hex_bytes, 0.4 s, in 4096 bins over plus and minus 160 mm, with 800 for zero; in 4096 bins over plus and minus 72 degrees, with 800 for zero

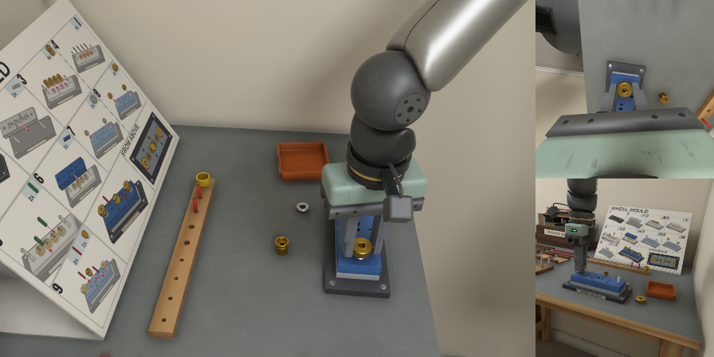R 121 466 424, 0 100 0, -99 0 -14, 26. Base. Camera 532, 0 64 77, 100 0 0

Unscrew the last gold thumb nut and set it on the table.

7FF8017FC7FF7FA27BFF7800800800
